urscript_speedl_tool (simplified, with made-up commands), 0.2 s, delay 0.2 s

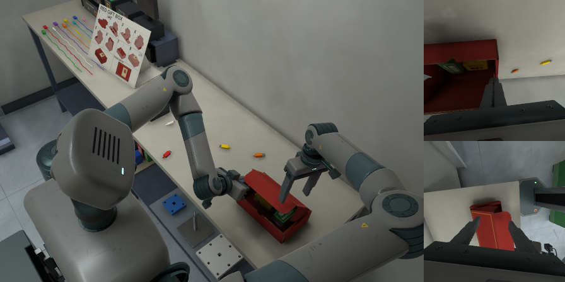R 269 938 655, -12 99 -4, -91 -12 -39, 83. L 147 1034 784, 59 59 54, -70 4 71, 2. Base. Camera 1988, 1 73 69, 100 -1 0

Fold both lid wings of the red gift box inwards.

right: speedl(in_tool([-0.083, -0.009, 0.074, -0.44, 0.07, -0.21]), a=5)
right: rq_move(90)
left: speedl(in_tool([0.000, 0.002, 0.000, 0.00, 0.00, 0.00]), a=5)
left: rq_move(255)
set_base([0.000, 0.000, 0.00])
